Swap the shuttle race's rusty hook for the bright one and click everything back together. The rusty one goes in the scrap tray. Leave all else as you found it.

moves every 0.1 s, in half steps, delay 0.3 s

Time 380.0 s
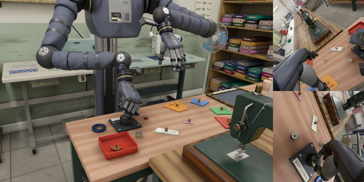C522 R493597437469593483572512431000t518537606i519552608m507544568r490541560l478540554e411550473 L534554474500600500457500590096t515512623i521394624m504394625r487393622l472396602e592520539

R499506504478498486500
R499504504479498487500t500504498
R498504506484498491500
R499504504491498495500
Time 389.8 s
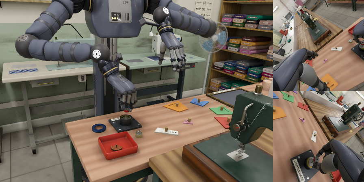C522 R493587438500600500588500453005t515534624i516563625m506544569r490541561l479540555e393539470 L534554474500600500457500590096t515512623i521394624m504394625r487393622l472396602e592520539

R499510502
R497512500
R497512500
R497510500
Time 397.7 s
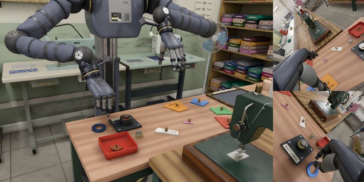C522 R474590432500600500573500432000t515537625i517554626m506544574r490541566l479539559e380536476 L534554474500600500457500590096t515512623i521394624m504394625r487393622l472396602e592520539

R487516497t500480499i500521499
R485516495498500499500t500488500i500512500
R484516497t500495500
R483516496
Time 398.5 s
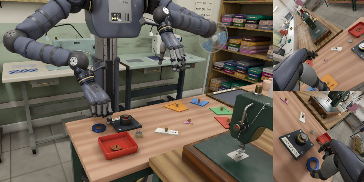C522 R469596431500600499573499432040t515509624i515585626m506544574r490541566l479539559e378536478 L534554474500600500457500590096t515512623i521394624m504394625r487393622l472396602e592520539

R497516500498500499500
R499514502
R500514500
R500512500
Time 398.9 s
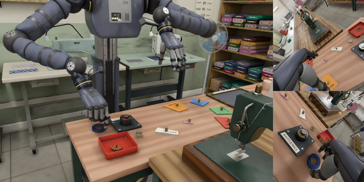C522 R468600430500600499573499432040t515509624i515585626m506544574r490541566l479539559e377536479 L534554474500600500457500590096t515512623i521394624m504394625r487393622l472396602e592520539

R500510500
R500506500
R500504500
hold
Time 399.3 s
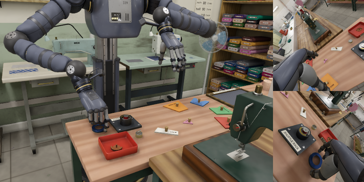C522 R467603431501600499573498432040t515509624i515585626m506544574r490541566l479539559e377537480 L534554474500600500457500590096t515512623i521394624m504394625r487393622l472396602e592520539

hold
Rt500507500i500496500
R500502500500500497500
Rt500506500i500496500
Rt500505500i500495500
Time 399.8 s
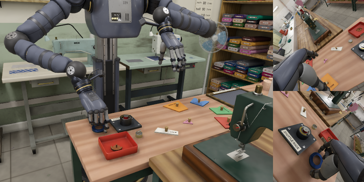C522 R468603430501600499573498432040t515509624i515585626m506544574r490541566l479539559e378538480 L534554474500600500457500590096t515512623i521394624m504394625r487393622l472396602e592520539

Ri500495500
Ri500495500
Rt501500500i500499500
Rt500505500i500495499m500500499
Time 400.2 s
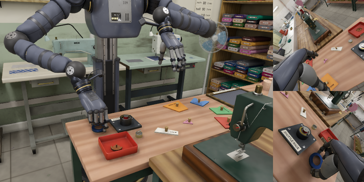C522 R467603431502600499573498432034t515513624i515580626m506544574r490541566l479539559e377538480 L534554474500600500457500590096t515512623i521394624m504394625r487393622l472396602e592520539

Rt501508500i501493499m500500497r500500498l500500498
Rr500500497
Rt500510499i500494499m500500497l500500497
Rm500500497r500500497
Rm500500497l500501498
Ri501493499r499501498
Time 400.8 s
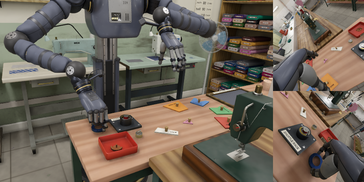C522 R468603430502600499573498432031t515513625i516575625m506544572r490541564l479539558e377538480 L534554474500600500457500590096t515512623i521394624m504394625r487393622l472396602e592520539

R499500502
R499498502
R500494500
R500490500
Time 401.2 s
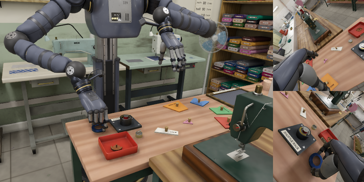C522 R468603430502600498573497432030t515515624i515576625m506544568r490541561l478540555e377538480 L534554474500600500457500590096t515512623i521394624m504394625r487393622l472396602e592520539

R500488500
R500492500t500505500i500494500m500500499l501500499
Rt500505500i500494500r500500499
R500498500t500506499i500493499m500500498r500500498l500500499
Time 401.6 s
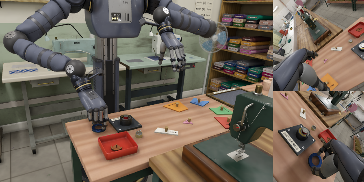C522 R467602431502600498573497432022t515520624i516570624m506544568r490541561l478540555e377537480 L534554474500600500457500590096t515512623i521394624m504394625r487393622l472396602e592520539

Rt500501501i499500501m500500507r500499506l500499505
Rt500502501i500499501
Rt500502501i500499501
Rt500505500i500496500
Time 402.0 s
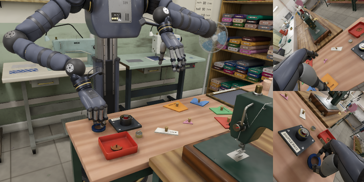C522 R467601431502600499573497432012t515526623i516563624m506543567r490541560l478540554e377537480 L534554474500600500457500590096t515512623i521394624m504394625r487393622l472396602e592520539

Rt500505500i500496500
Rt500505500i500496500
Rt500504500i501496500
Rt500505500i501495500
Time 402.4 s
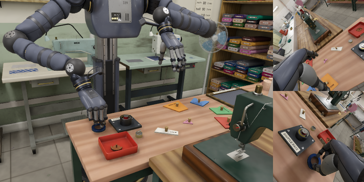C522 R467601431502600499573497432009t515529624i515562625m506544574r490540566l478539560e376537480 L534554474500600500457500590096t515512623i521394624m504394625r487393622l472396602e592520539

Rt500504500
Rt500505500i500495500
Rt500505500i500495500
Rt500501500i500498500
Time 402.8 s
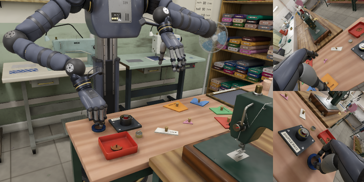C522 R467601431502600499573497432000t515535624i516557625m506544574r490540566l478539560e376537480 L534554474500600500457500590096t515512623i521394624m504394625r487393622l472396602e592520539

R500496500502500501500t500489500i499513500
R498490499502500504500t499480500i498525501
R498486499502500504500t500474500i499528500
R498488499t500481500i500519499
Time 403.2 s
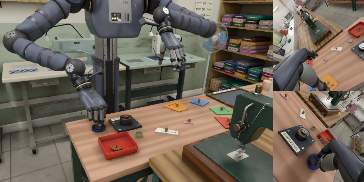C522 R467601431502600499573497432000t515539625i516553626m506544574r490540566l478539560e376537480 L534554474500600500457500590096t515512623i521394624m504394625r487393622l472396602e592520539

hold
hold
hold
hold
